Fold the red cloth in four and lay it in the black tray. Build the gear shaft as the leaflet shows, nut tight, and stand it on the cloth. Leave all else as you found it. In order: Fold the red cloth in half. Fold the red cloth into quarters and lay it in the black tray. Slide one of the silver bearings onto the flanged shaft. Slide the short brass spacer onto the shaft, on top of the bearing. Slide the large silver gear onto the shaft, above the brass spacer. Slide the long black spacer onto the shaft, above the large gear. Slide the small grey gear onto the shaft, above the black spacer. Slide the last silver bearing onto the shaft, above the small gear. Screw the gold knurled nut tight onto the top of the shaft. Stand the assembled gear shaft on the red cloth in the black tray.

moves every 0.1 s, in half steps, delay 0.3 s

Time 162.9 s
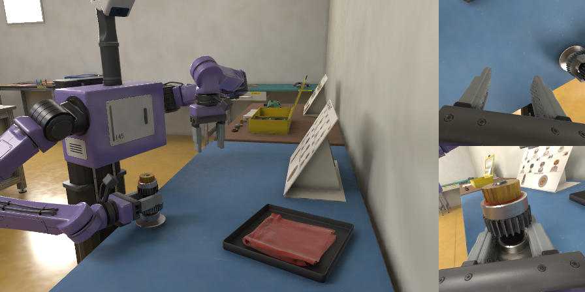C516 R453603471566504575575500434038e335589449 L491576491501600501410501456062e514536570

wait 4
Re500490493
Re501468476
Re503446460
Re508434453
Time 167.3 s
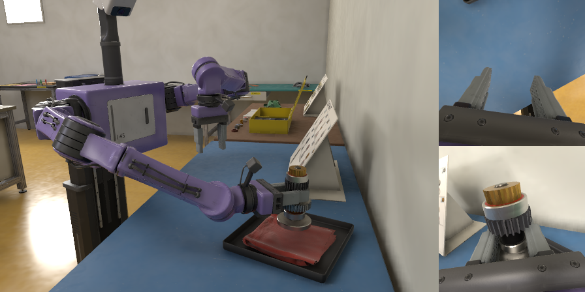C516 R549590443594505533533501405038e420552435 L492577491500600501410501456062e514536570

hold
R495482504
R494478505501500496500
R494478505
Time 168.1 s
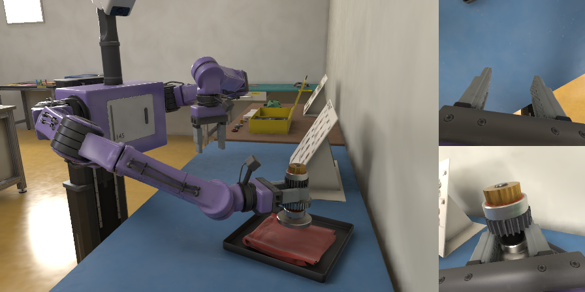C516 R548588442594504533533500405038e420551434 L492577491501600501410501456062e514536570

R495526504
R495538504
R496532502
R496520502
R495514504
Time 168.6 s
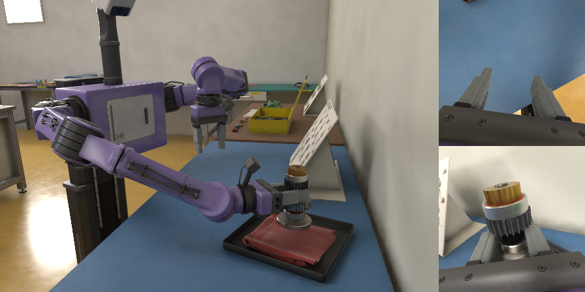C516 R548591443594504533533500405038e420553435 L492577491501600501410501456062e514536570

R495510506
R495510506
R496504505
hold
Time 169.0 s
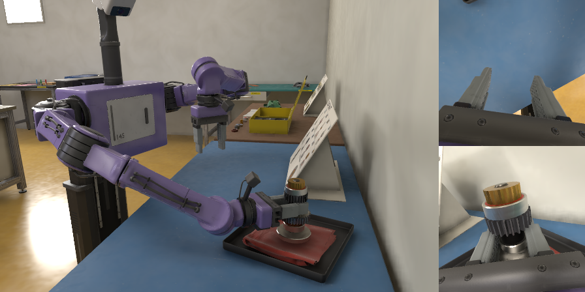C516 R548598442594504533533500405038e422558436 L492577491501600501410501456062e514536570

hold
hold
hold
R496502502499500502532
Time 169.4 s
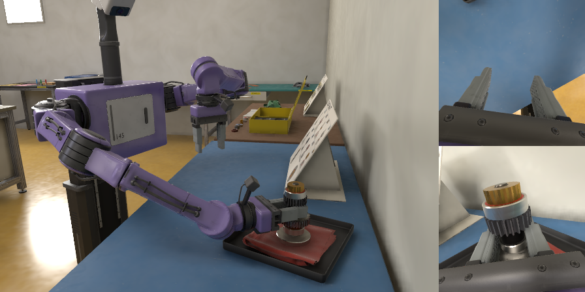C516 R548600443595503533533500405038e422560437 L492576491501600501410501456062e514536570

hold
hold
hold
R489504494
R470500490
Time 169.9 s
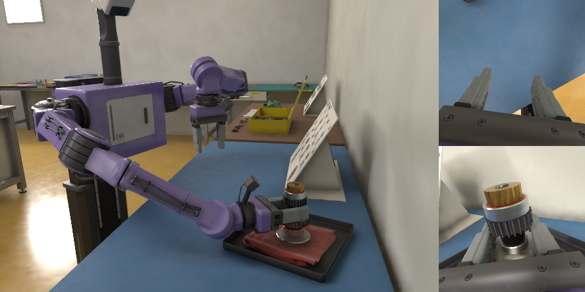C516 R548600443594503533533500405068e422560437 L492576491501600501410501456062e514536570

R448494483
R433492479
R430484477
R431474478e434466465
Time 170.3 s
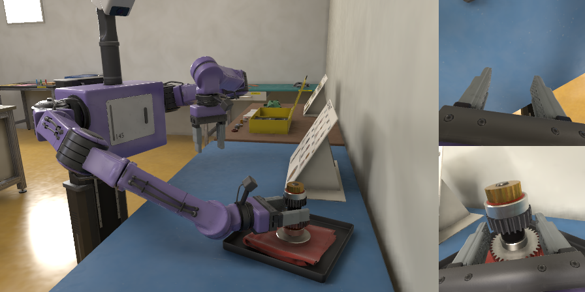C516 R546600442595504532532500405070e420559435 L492576491501600501410501456062e514536570

R434456478e433456469 Le500504500
R436436479e428448473
R439428481e431448478
R448432486
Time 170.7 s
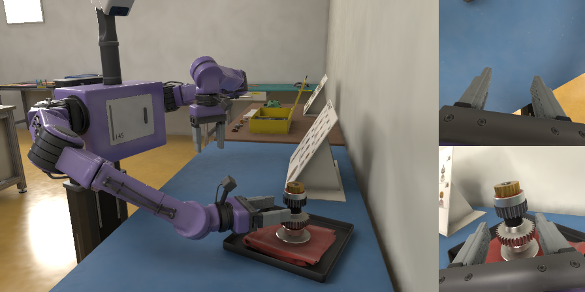C516 R534598438595504532532500405070e409555428 L491576491501600501410501456062e514536570

R464452491
R482474494
hold
hold
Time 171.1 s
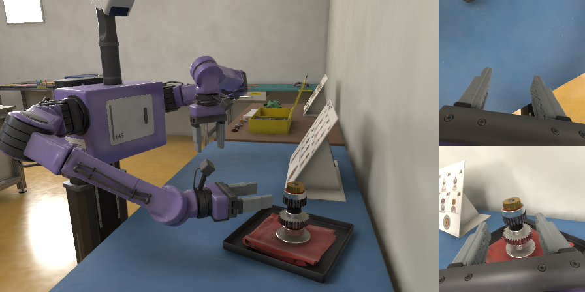C516 R523586434595503532532500405070e396546424 L491576491501600500410501456062e514537570

hold
hold
hold
hold
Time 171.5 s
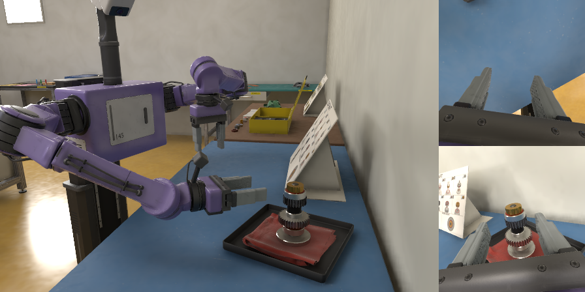C516 R521583434595504532532500405070e393544423 L492576491501600501410501456062e514537570

R503504500
R503506500
R501506498
hold
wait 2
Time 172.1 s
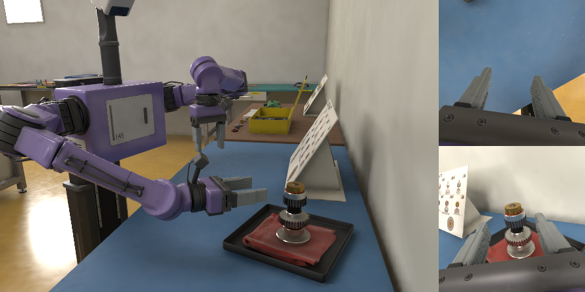C516 R521583433595504532533500405070e394544424 L491576491501600501410501456062e514537570

hold
hold
hold
hold
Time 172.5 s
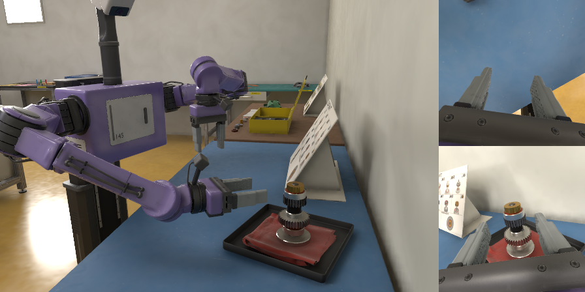C516 R521584433595504532533500405070e394545424 L491576491501600501410501456062e514537570

hold
hold
hold
hold
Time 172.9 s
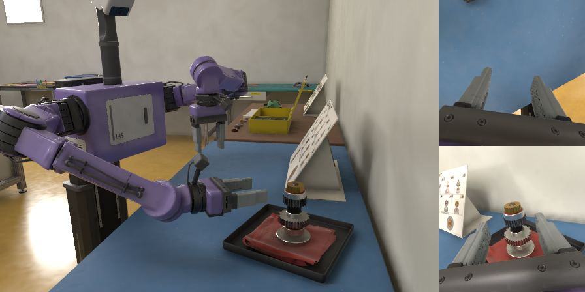C516 R521584433595504533533500405070e394545424 L491576491501600501410501456062e514537570

done
